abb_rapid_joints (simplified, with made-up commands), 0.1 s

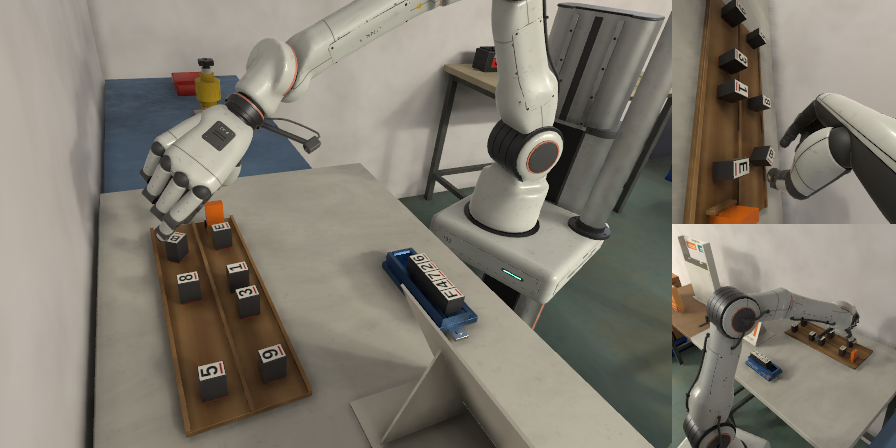R joints 27 18 102 56 28 -127, 721 -250 916, 35 -39 -85, 84 54 10, 24, tips 21 34 176, 22 98 178, 9 62 105, -14 57 94, -31 55 85. Torso joints 393. Base. Camera 966 332 1316, -61 -58 -54, -72 69 7
MoveAbsJ [27.0,18.2,101.7,56.0,28.1,-127.1], v10, fine, tool0;
g_MoveTo 24.2;
Set_thumb [20.8,34.5,176.3];
Set_index [21.8,98.4,177.7];
Set_middle [8.9,61.5,104.8];
Set_ring [-14.0,57.0,93.8];
Set_little [-30.6,55.0,84.7];
Set_torso [393.4];
Set_base [0.0,0.0,0.0];

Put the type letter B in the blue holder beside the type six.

MoveAbsJ [26.7,19.5,102.5,61.6,26.9,-132.6], v300, fine, tool0;
g_MoveTo 24.5;
Set_thumb [20.9,34.5,176.4];
Set_index [21.6,98.5,177.6];
Set_middle [9.0,61.9,104.7];
Set_ring [-14.1,57.2,93.1];
Set_little [-30.4,55.0,84.8];
